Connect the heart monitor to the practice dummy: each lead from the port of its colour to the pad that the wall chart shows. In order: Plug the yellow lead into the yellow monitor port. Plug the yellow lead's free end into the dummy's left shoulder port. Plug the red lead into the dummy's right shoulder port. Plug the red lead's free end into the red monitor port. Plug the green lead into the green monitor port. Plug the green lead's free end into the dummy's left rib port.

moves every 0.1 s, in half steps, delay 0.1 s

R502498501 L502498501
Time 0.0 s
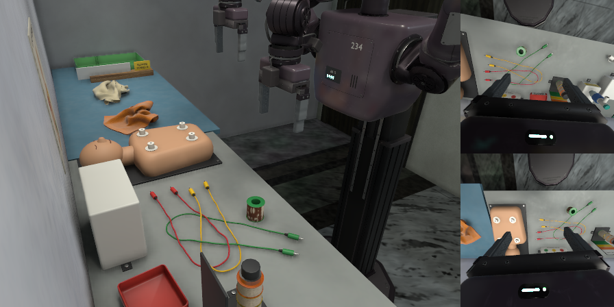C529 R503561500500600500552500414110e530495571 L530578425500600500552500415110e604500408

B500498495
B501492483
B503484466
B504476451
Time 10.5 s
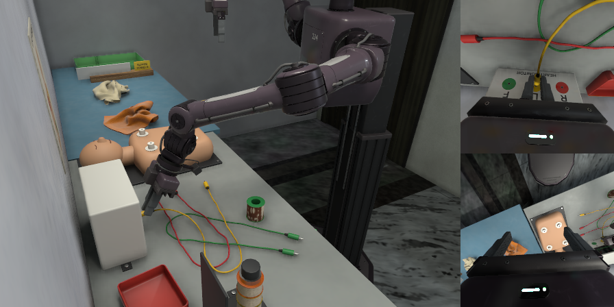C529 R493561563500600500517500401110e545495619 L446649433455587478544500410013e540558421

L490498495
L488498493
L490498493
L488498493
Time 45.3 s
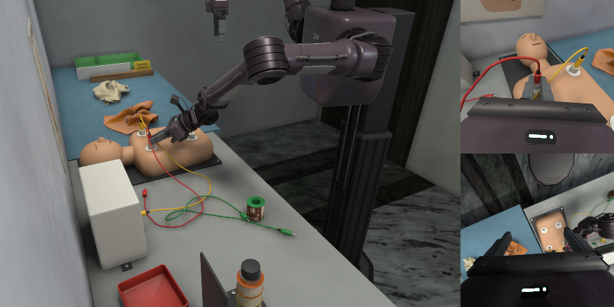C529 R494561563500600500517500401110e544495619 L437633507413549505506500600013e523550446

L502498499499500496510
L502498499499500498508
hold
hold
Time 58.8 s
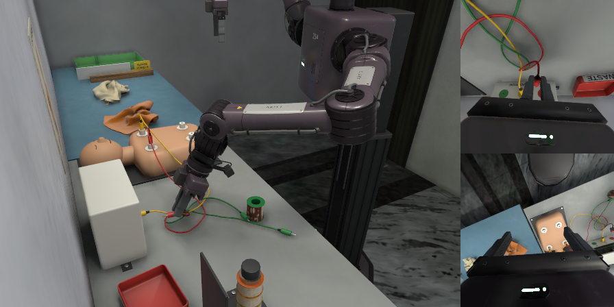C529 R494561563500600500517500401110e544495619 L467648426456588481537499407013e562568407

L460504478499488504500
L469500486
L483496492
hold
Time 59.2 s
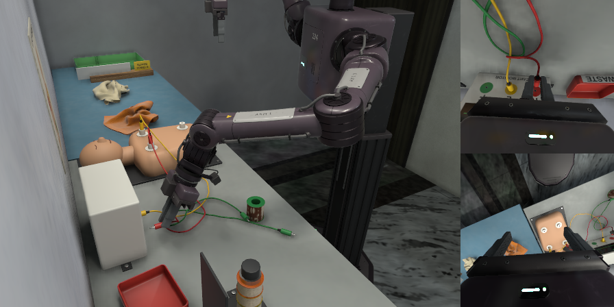C529 R493561563500600500517500401110e544495619 L459650421455587477544499410013e558570409

hold
hold
hold
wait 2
L501498504
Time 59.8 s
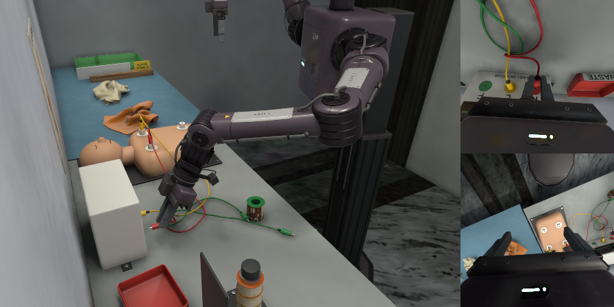C529 R493561563500600500517500401110e544495619 L459649421455587477544499410013e558570409

hold
hold
hold
L500500500
L496500499
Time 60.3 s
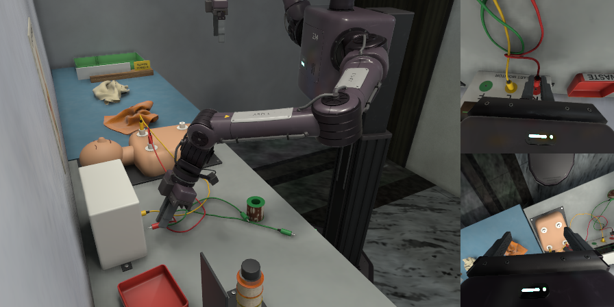C529 R493561563500600500517500401110e544495619 L458649421455587478544499410013e557570409

L493498498
L491498498
L493498496
L493498496
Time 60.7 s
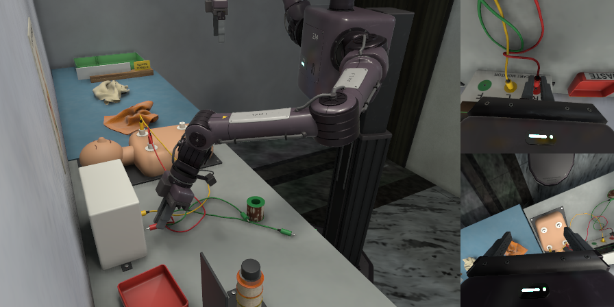C529 R493561563500600500517500401110e544495619 L456650421455587478544499410013e556570410

L493496496
L493496496
L491498496
L491498496e484496509
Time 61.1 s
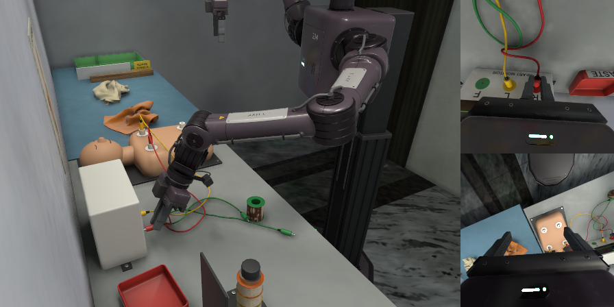C529 R493561563500600500517500401110e544495619 L455650419456587478544499410013e555570411

L490498495
L490498495
L488496495
L486496494
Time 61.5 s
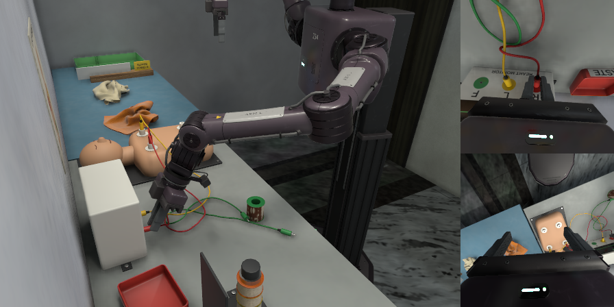C529 R494561563500600500517500401110e544495619 L453650419456587478544499410013e553569412

L483496492
L481496491499498504500
L483496490
hold
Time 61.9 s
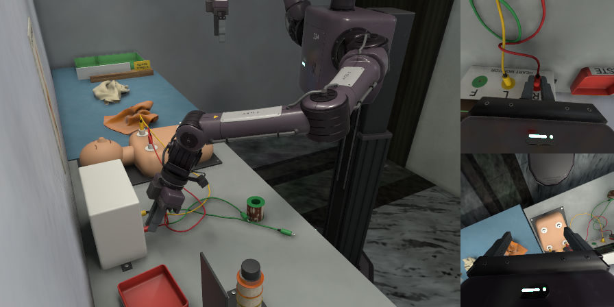C529 R494561563500600500517500401110e544495619 L452650418456587478544499410014e552570413

hold
L495498497
L498498499
L500498500
L502498501
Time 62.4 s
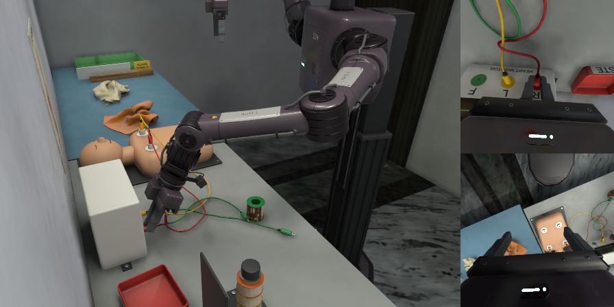C529 R493561563500600500517500401110e544495619 L451650418456587478544499410013e552570413

hold
hold
L502498501500500500514
hold
hold
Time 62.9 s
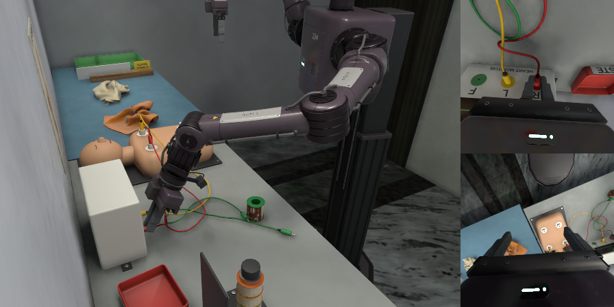C529 R493561563500600500517500401110e544495619 L451650418456587478545500410013e552570412

hold
hold
hold
L504494501
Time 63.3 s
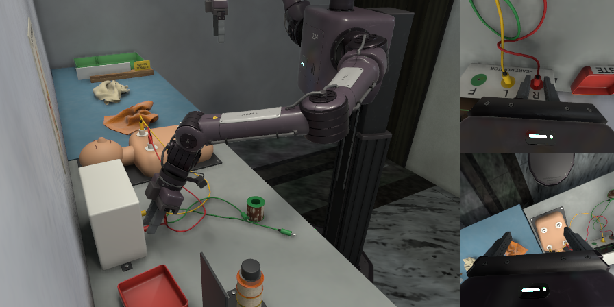C529 R493561563500600500517500401110e544495619 L451650418456587478545500410027e552570412

L512480505
L519462509
L529442513
L534426515
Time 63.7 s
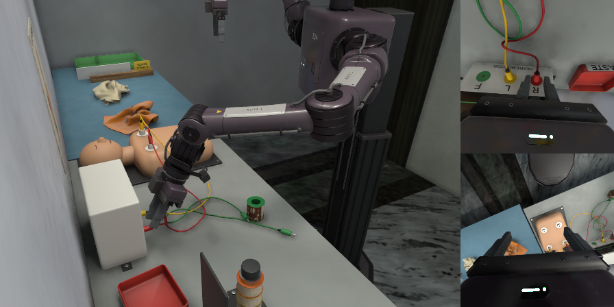C529 R493561563500600500517500401110e545495619 L455642419455587478545500410027e556567410

L537416514e520466484
L539414514
L539412514
L539412514
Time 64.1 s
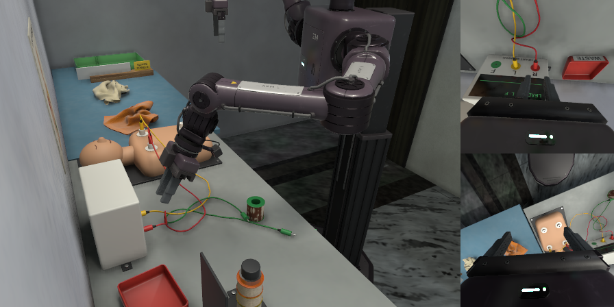C529 R493561563500600500517500401110e545495619 L463624422455587478544500410027e561560406

L539416512
Re496498495 L538422510e513462494
L534432509e513452496
L529442508e512454499
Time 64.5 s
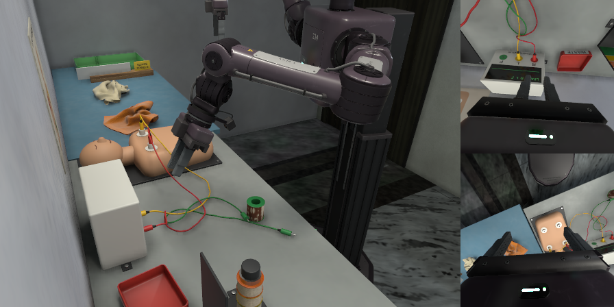C529 R493561563500600500517500401110e545495619 L470609424455587478544500410027e565555404

Re495500497 L523456508e508466500
L518466505e502476501
L509480504
hold
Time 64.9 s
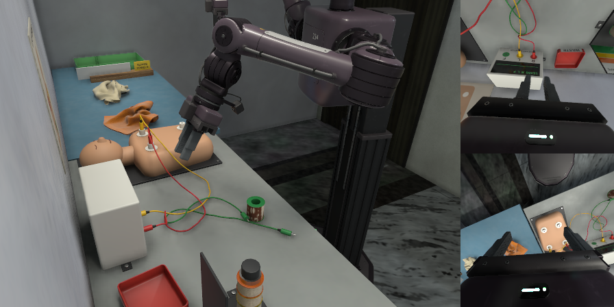C529 R493561563500600500517500401110e544495619 L475600425455587478545500410027e568547404

hold
hold
B500500501
L503498503 B501503507
B502508519
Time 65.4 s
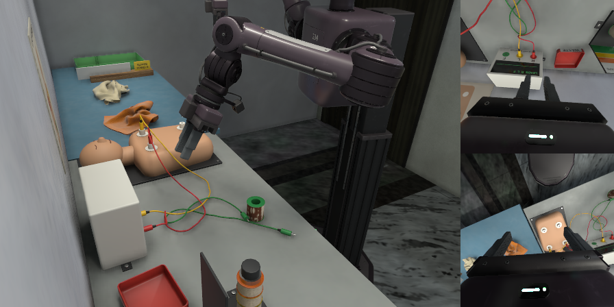C529 R493561562500600500517500402110e544495618 L475600424456587477545500411027e569547403

B503514534
B503519546
B504523556
B505526564
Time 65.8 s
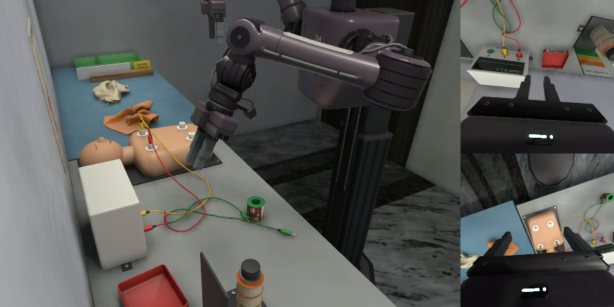C529 R491561548500600500526499404110e537495608 L485599408458587473553499415027e580547396

B505528570
B505529573
B504529573
B504528569
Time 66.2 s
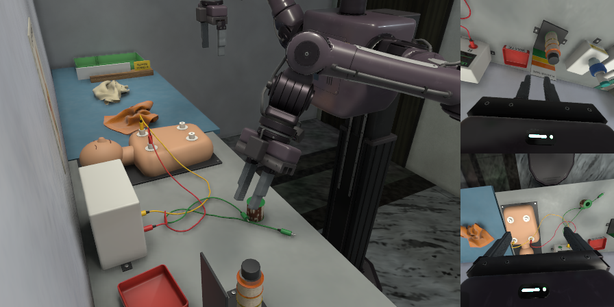C529 R491561506500600500548500413110e520495573 L519600370466587464572500430027e618547380

B504526563
B504522555
B504517545
B503513534
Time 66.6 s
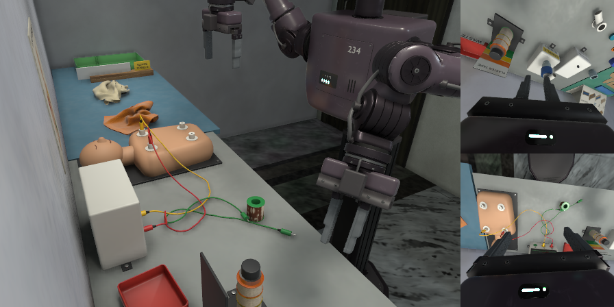C529 R499561475500600500564500423110e515495548 L551600346472587459583500444027e645547375

B502508520
hold
hold
B500500500
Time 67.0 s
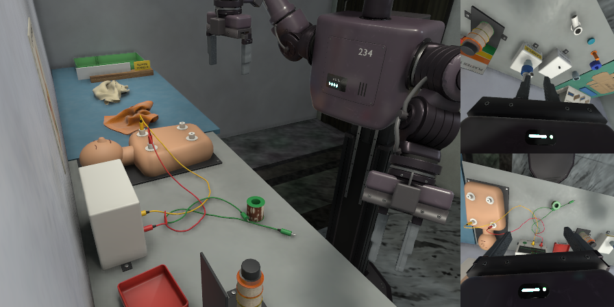C529 R502561468500600500568500426110e514495543 L561600341475587457586500449027e650547375

hold
R500498500
R495494506498500499500
R489492512494500500500
